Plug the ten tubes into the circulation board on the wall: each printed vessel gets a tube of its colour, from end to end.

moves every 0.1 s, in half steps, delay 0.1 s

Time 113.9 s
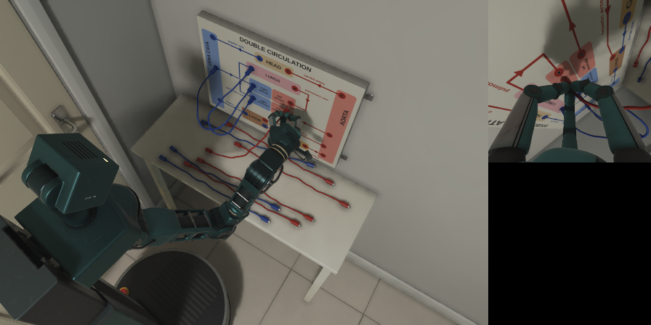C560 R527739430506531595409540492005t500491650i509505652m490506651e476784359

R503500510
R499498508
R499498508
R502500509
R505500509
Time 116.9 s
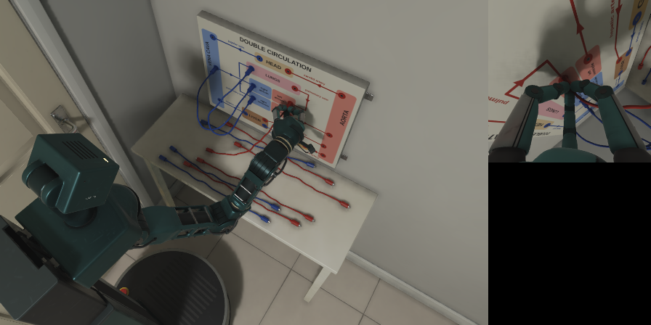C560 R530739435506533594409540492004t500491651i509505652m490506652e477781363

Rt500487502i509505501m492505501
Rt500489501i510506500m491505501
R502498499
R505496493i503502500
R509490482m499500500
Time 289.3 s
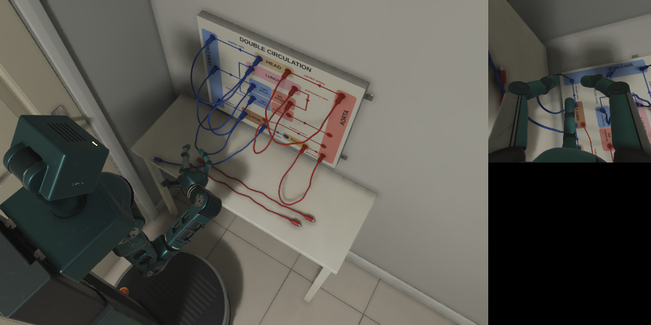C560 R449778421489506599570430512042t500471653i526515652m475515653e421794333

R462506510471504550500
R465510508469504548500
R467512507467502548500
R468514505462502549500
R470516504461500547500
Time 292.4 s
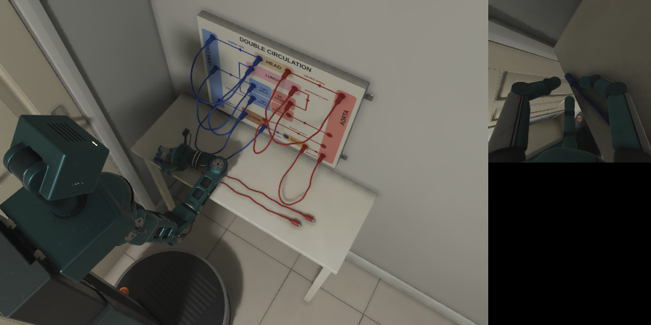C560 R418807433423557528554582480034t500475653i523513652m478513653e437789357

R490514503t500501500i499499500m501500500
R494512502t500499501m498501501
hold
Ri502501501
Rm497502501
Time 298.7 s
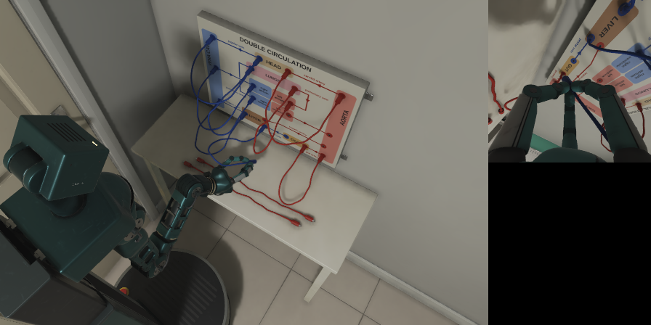C560 R499785414578508562498401516005t500491650i510506651m490506651e421794333

R529482510484492451500
R526482510484492451500
R520484509484492451500
R516484510484490451500
R513486507485490450500
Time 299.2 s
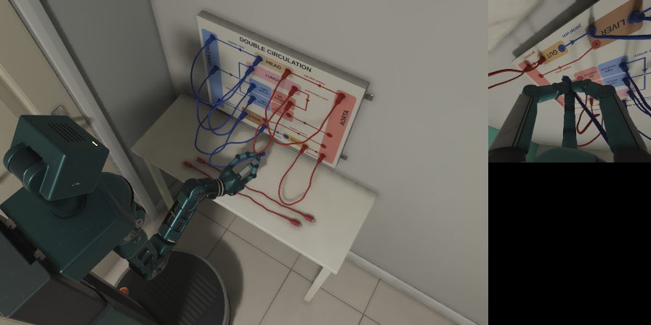C560 R506779417571484569453417529005t500491650i510506651m490506651e420794331

R509486505485488450500
R505488503484488451500
R503490500484486451500
R500492500482484453500
R497494497483482454500
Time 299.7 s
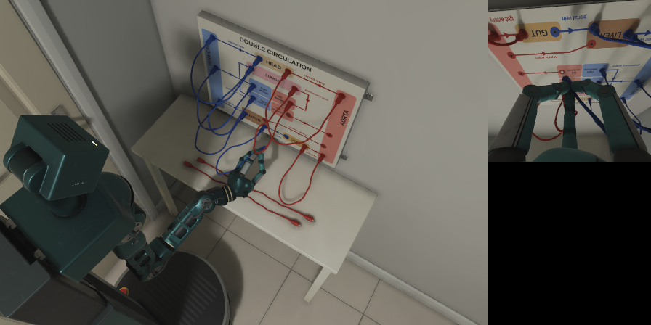C560 R507776418547467582416456531005t500491650i510506651m490506651e418794330

R495496494484482459500
R494498492486484467500
R495496491490488475500
R497500493490490482500
R495502494489490483500
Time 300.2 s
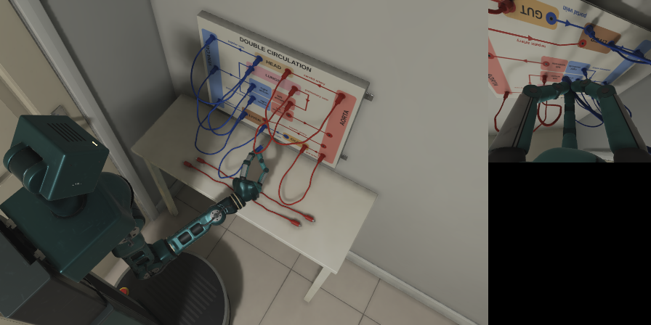C560 R505775417527466590404484523005t500491650i510506651m490506651e418794331

R497500493483486475500
R498502488476484468500
R502504490468484464500
R508504494465488464500
R520508499461492465500
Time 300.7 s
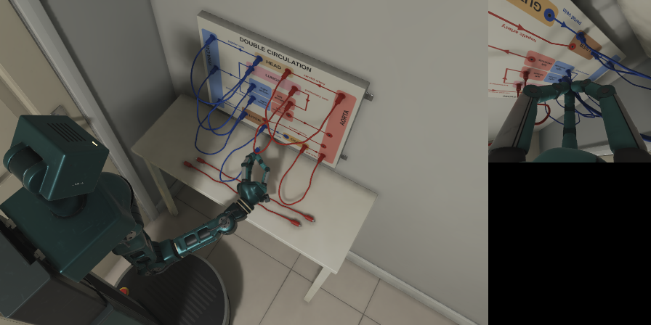C560 R505777415507485599402517509005t500491650i510506651m490506651e422794334

R531512503458494467500
R550518514457496473500
R566526524457498478500
R567528535463500483500
R559524545474500490500
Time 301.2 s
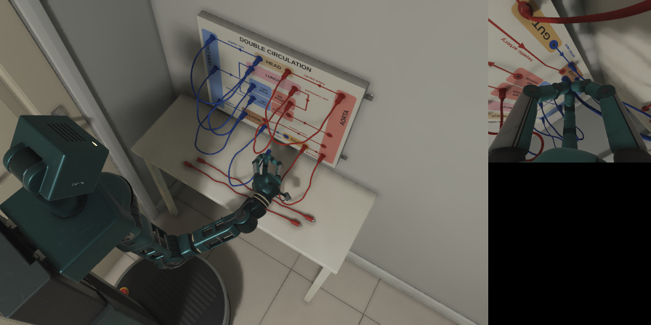C560 R517783418504519598408540496005t500491650i510506651m490506651e435793339

R544516544
R529508539
R513504526
hold
R501500502
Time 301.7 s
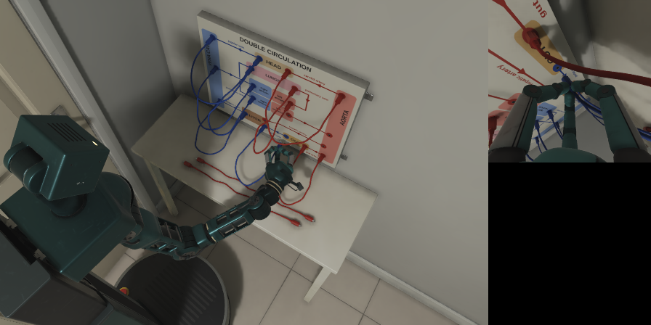C560 R525786428504527596409542492005t500491650i510506651m490506651e447789345

hold
R500500500
hold
R504500505
R510500512502498499500
R515500519502496499500
R516500520
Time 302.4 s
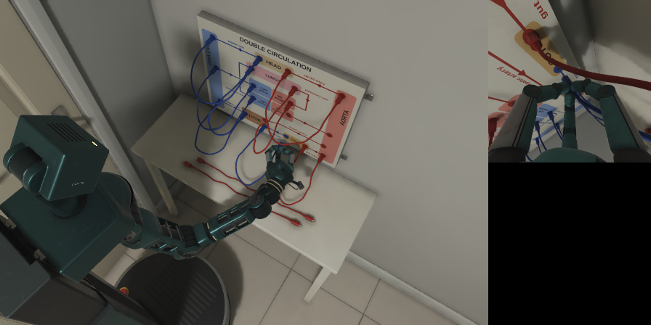C560 R527786430503526596410542492005t500491650i510506651m490506651e450788347

R512500518500498500500
R507500515
R503500513
R504500512
R506500511
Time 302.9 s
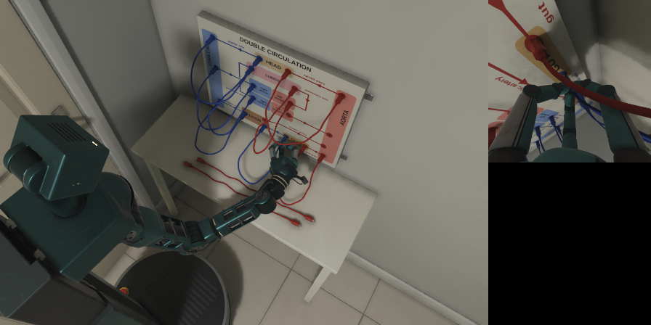C560 R529786434502526597410542490005t500491650i510506651m490506651e452787349

R507500512i496498498m504498498
R508500516
R508502516
R508502516t500500501
R511502520
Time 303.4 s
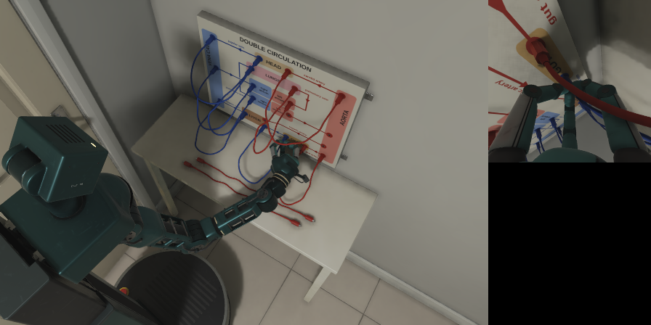C560 R530786435502526597410542490005t500491649i510506650m490506650e454786350

R510500522
R513500526
R512504524
R513502526
hold
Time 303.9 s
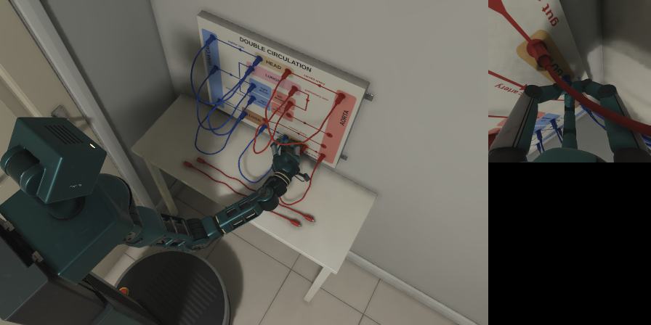C560 R531786436501526597410542490005t500492650i510506650m490506650e455785350

hold
R511502520
R506502511
R501500504
R497500500
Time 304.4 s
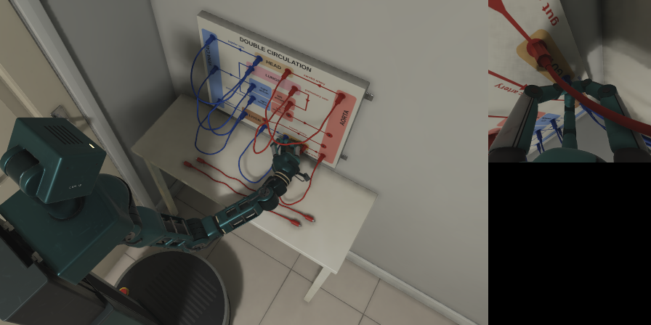C560 R531786436502526597410542490005t500492650i511506650m490506650e455786350

R496500498
hold
hold
R500500500
R501500502t500499500i497499499m502499499
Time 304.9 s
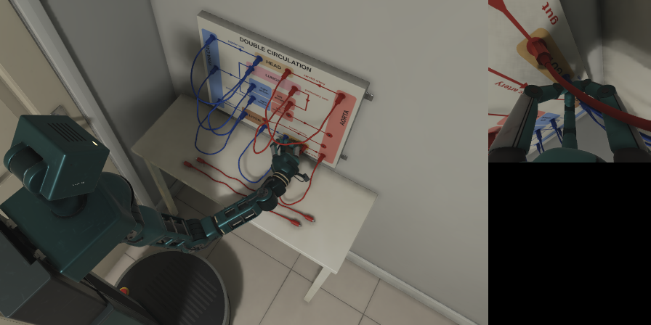C560 R530786436502526597410542491005t500491650i510506651m490506651e454786350

Rt500493501i503502500m497502500
Rt500488502i508504502m492505502
R502500499t500489502i509505502m491505502
R503496495
R509490485
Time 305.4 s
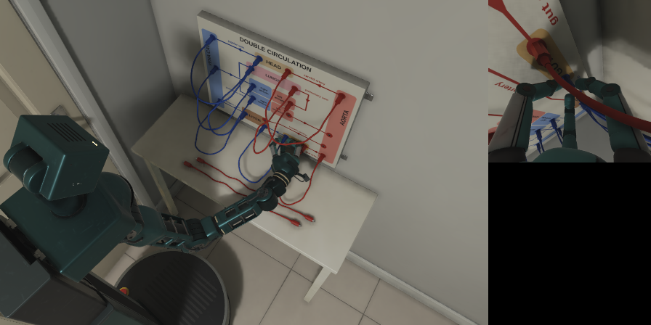C560 R530786435502526597410542490024t500479653i518510652m483510652e454786350

R511484473
R509480454
R502478436
R497476420500502497500
R494472410498504491500t500498500i501501500m498501500
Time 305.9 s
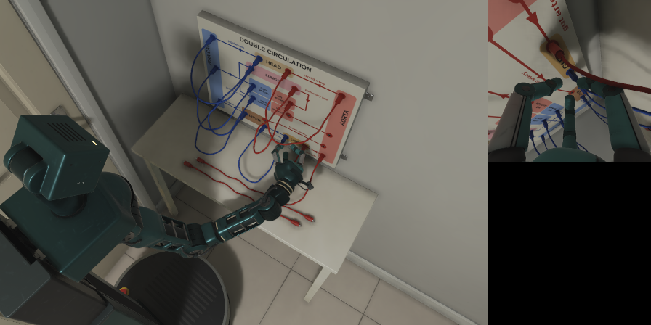C560 R532781424503526596410543491028t500478653i520511653m481511653e454787346

R492470408497512477500t500493500i506503500m494504500
R492470414494522464500
R490476428493532457500
R489482442493538457500
R490490459495542465500
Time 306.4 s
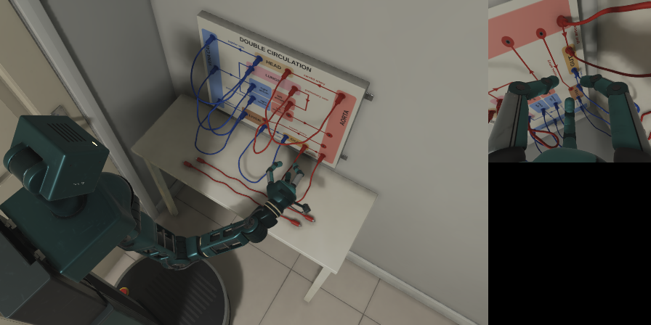C560 R531774401529527592425566505041t500471653i525514653m475515653e442791338

R492496471500544474500
R495500484503544482500
R497502490506540488500
R497502493507538492500
R495504491506538495500
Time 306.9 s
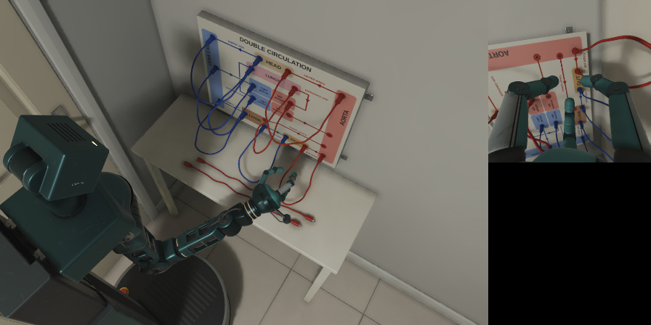C560 R530773394566518573446578530042t500471653i525515653m474515653e424794335

R491504489502538496500
R490504485497540497500
R488506479493542501500
R487510474488544504500
R483512470481542508500
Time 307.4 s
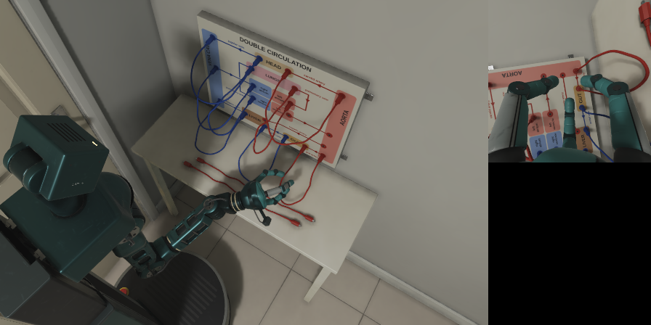C560 R528775389588517544462580546042t500471653i525515653m474515653e420794333

R479514468476540512500
R478518469473536517500
R477518472469534522500
R479520481467532526500
R483522488466530528500
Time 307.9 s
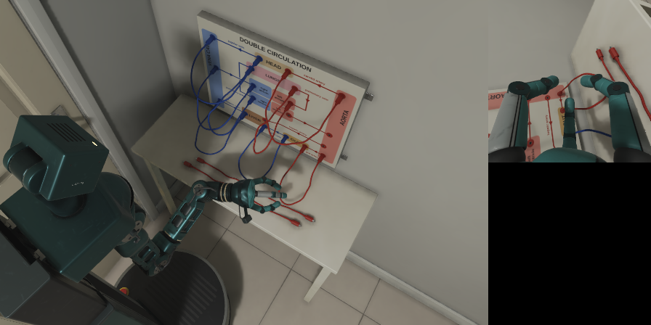C560 R522780380592539502463586536042t500471653i525515653m474515653e424794336

R489526496464530532500
R494528502465528533500
R504534505471522528500
R511540501479514522500
R517540496489508512500
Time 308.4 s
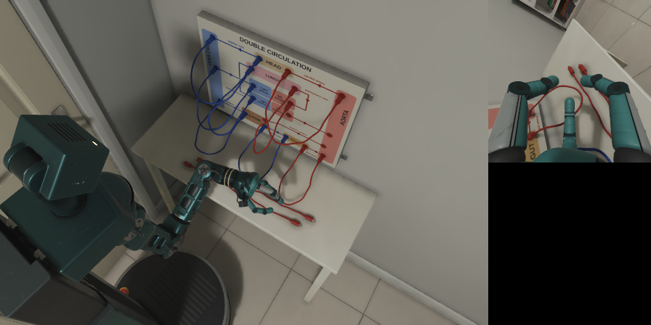C560 R521790379576557469448582522042t500471653i525515653m474515653e432792349

R518534493497502503500
R511520494502498499500
hold
R500500500
hold
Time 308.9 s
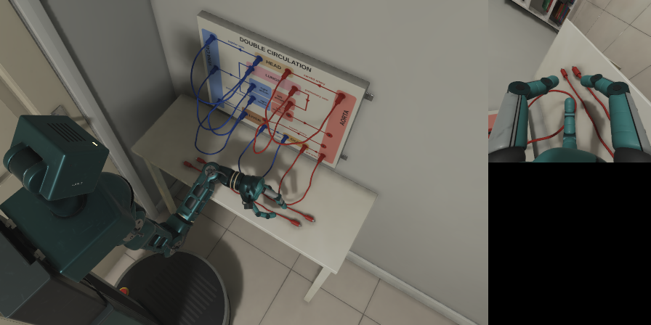C560 R523795378576557469447582522042t500471653i525515653m474515653e432792348

R503500500
R510502497
R519504492t500504500i497498500m503498500
R530504486t500509500i492495500m508495500
R539506484t500502499i497498499m503498499
R541522484t500506498i492496497m508495497
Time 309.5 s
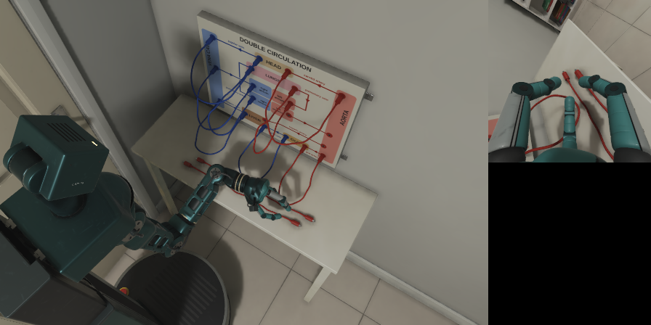C560 R528795376576557468447582522031t500477653i521512653m479512653e434792349

R537540485t500505500i496498500m504498500
R522548490t500503501
R512550496t500499501i501501501m499501501
R503542497t500504499i495497498m505497498
R502530499t500502500i499499500m501499500
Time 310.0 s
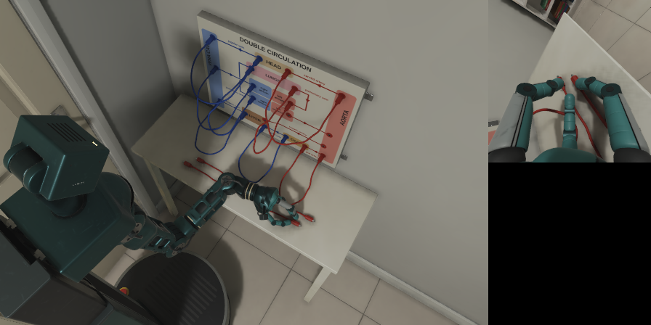C560 R535806373576557469447582522023t500480653i517510652m483510652e436792348

R502522499t500503499i496498499m504498499
R506516498t500499501i501501501m499501501
R506512498
R504508499t500502501i499499501m501499501
R502510499t500505500i497498501m503498501
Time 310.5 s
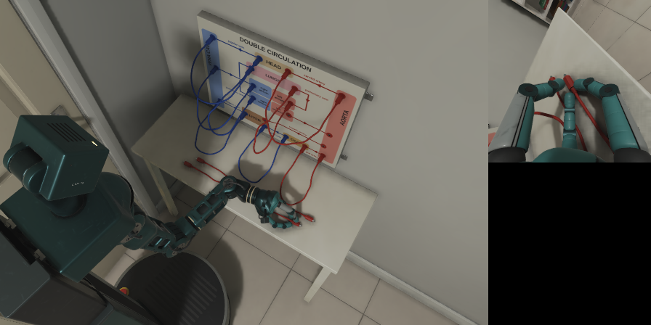C560 R536811373576557469447582522017t500482653i514508652m486508652e436791348

R502514499t500502499i500500501m500500501
Rt500505498i496498498m505497498
Rt500506497i494497497m506497497
Rt500506498m506496497
R500510500i494497497m506497497
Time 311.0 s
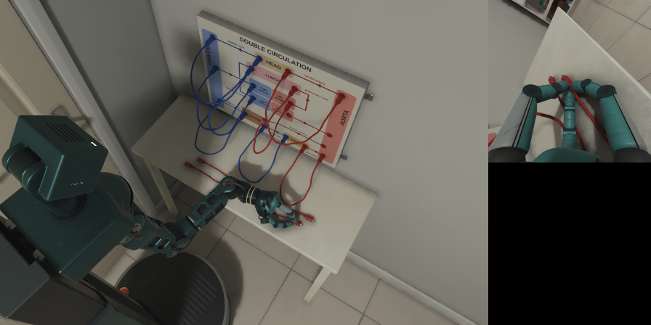C560 R536811373576557469448582522006t500490651i510506651m490506651e436791348

Ri495497498m505497498
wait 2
R493490503
R484468508t500503499i494496497m506496497
R470442511504498502500
R458432508510496502500i495497497m505497497
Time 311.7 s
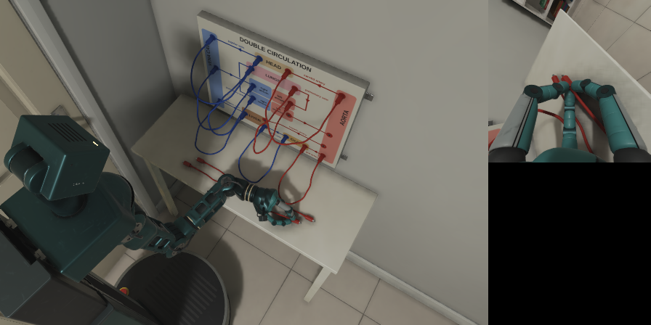C560 R533805374575558470446581523005t500490651i510506651m490506652e435792348

R461434503518488506500m506497497
R472444500525480508500
R480456501528476509500
R484464503528476509500
R488472507529476507500
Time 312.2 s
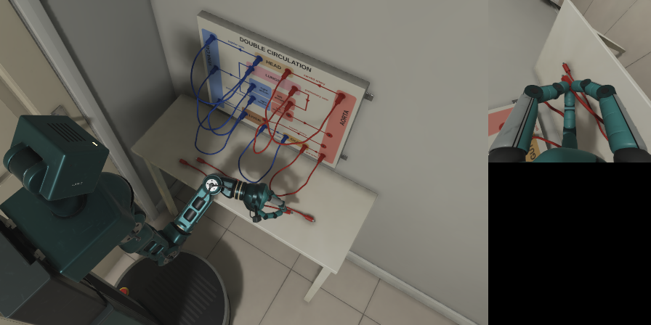C560 R525792376574566493438573528006t500490651i510506651m490506652e430793342

R489476512528476506500
R490480513528474506500
R493482516528474506500
R494484518528476506500
R494484518528474506500
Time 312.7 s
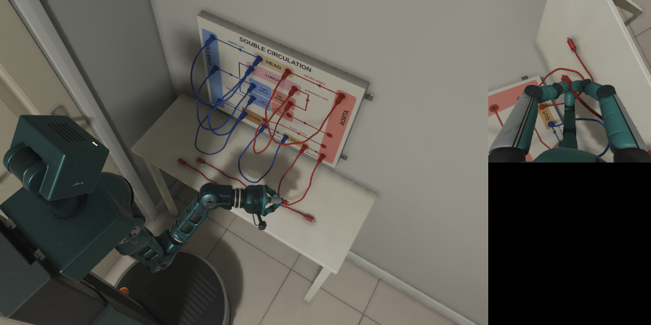C560 R522786381567568531426560530005t500490651i510506651m490506652e425794337

R494484518528474506500
R494484521529474504500
R489486524530474502500
R487486526530476502500
R484484531530476502500
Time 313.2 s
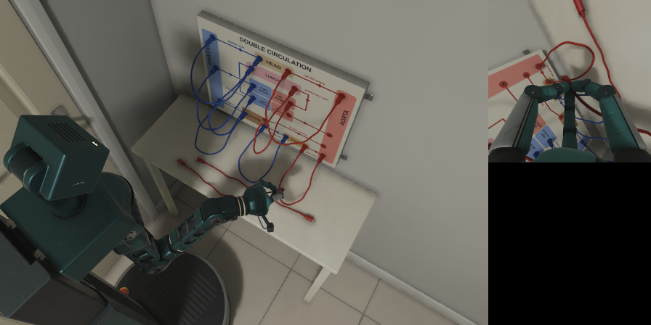C560 R520781387554557562417550526005t500490651i510506651m490506652e423794335

R481484536530474502500
R476484543528474503500
R469486551527472501500
R464490563527472501500
R461494576525470503500
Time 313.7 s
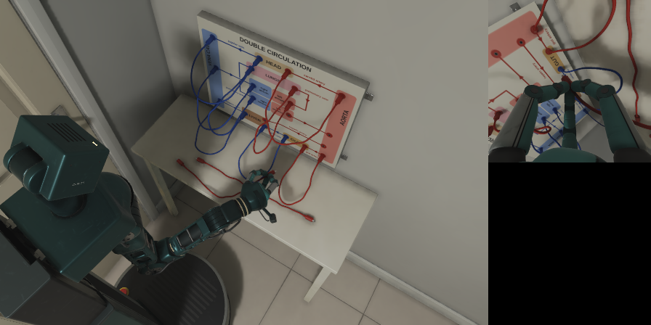C560 R513777399537541584412544518005t500490651i510506651m490506652e422794334

R461498588520470502500
R464502599516470500500
R468502601510472500500
R477498599506476498500
R492500589503482497500
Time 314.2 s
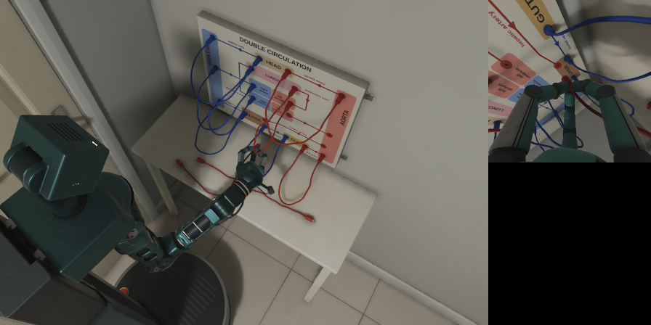C560 R503777424513528595409541500006t500490651i510506651m490506652e426794337

R505502576502488499500
R517504556
R522506536
R515504519
R505502506
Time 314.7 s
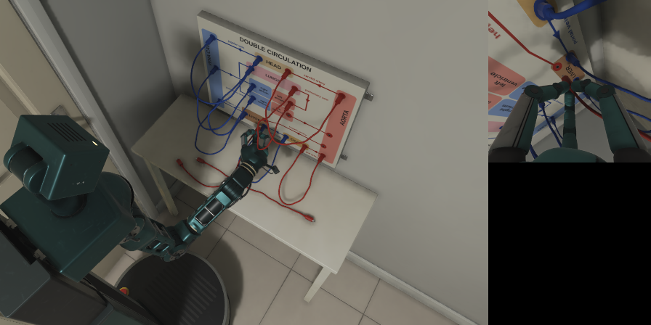C560 R506778440506526596409542494005t500490651i510506651m490506652e436792345

hold
hold
R508500506500498500500
R514500514500494500500
R515500519502494499500
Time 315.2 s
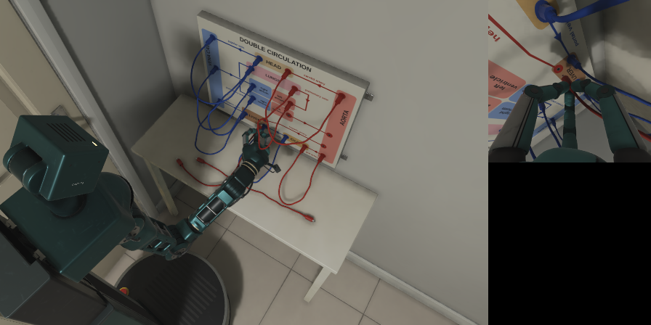C560 R507778441505526596410542493005t500490651i510506651m490506652e438792346

R514500517502496499500
R510500515
R506498513
R504500512
R506502511
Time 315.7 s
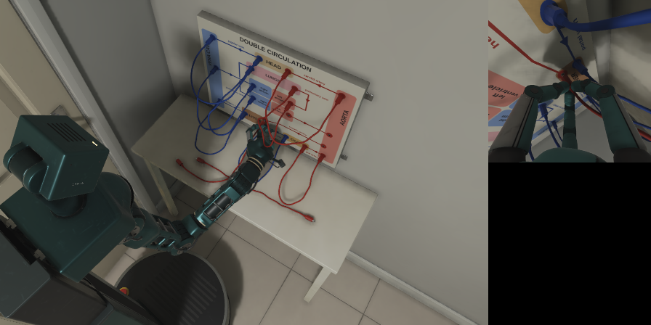C560 R510778446503525597410543491005t500490651i510506651m490506652e442790350

R506500511
R506500511
R507502512i494497498
R509502514
R510502515
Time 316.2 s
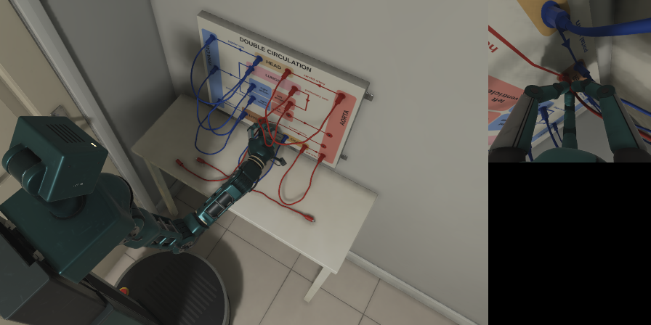C560 R510778447503525597410543491005t500491651i510506651m490506651e443790351

R511502520
R512502521
R511504520
R512504521
R515504524
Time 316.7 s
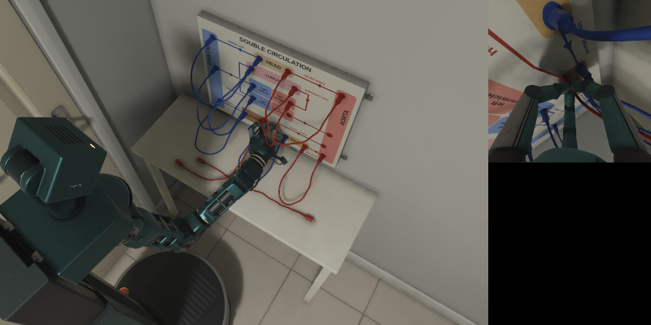C560 R511778448502526597410542491005t500491651i510506651m490506651e444789352

R515504524
R513504523
R508504516
R503502507
R501500502
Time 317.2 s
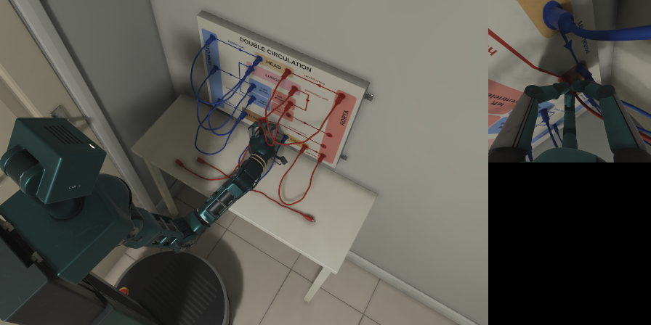C560 R511778448502526597410542491005t500491651i510506651m490506651e444789352

R497500497
R497500497
hold
hold
hold
R499500498
